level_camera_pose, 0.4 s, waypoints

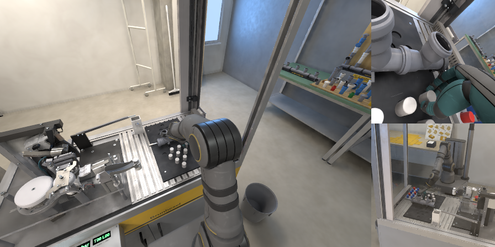R 2 602 535, 0 100 0, 50 0 87, 15, tips 13 26 104, 18 54 105, 3 54 105. Base. Camera 619, 0 65 76, 100 0 0
R501650384500600500550500587015t500500500i500500500m500500500 B500500500

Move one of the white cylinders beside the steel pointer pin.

R501644384500600500550500587000t501506499i500496499m500499500
